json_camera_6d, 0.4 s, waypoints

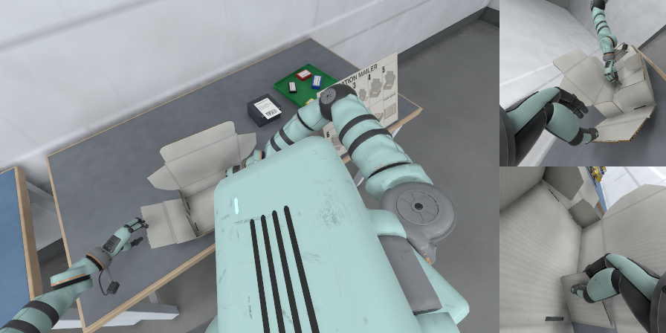R -53 46 926, 3 28 96, -100 -2 4, 0, tips 16 34 104, 18 44 105, 6 41 104. L -333 204 731, 29 7 96, -34 94 4, 30, tips 13 -18 104, 17 -60 105, 3 -61 105. Base. Camera 842, -5 -54 -84
{"right": {"position": [-0.053, 0.046, 0.926], "rotation": [-0.028, 0.961, -0.275, -0.999, -0.018, 0.040], "gripper": 0.000, "thumb": [0.016, 0.034, 0.104], "index": [0.018, 0.044, 0.105], "middle": [0.006, 0.041, 0.104]}, "left": {"position": [-0.333, 0.204, 0.731], "rotation": [0.895, 0.336, -0.294, -0.341, 0.939, 0.036], "gripper": 0.030, "thumb": [0.013, -0.018, 0.104], "index": [0.017, -0.060, 0.105], "middle": [0.003, -0.061, 0.105]}, "base": [0.000, 0.000, 0.000]}

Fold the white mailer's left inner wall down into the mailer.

{"right": {"position": [-0.053, 0.048, 0.930], "rotation": [-0.026, 0.960, -0.278, -0.999, -0.016, 0.040], "gripper": 0.000, "thumb": [0.013, 0.059, 0.091], "index": [0.016, 0.027, 0.095], "middle": [0.004, 0.033, 0.099]}, "left": {"position": [-0.371, 0.236, 0.765], "rotation": [0.816, 0.463, -0.345, -0.444, 0.885, 0.138], "gripper": 0.030, "thumb": [0.013, -0.018, 0.104], "index": [0.017, -0.060, 0.105], "middle": [0.003, -0.061, 0.105]}, "base": [0.000, 0.000, 0.000]}
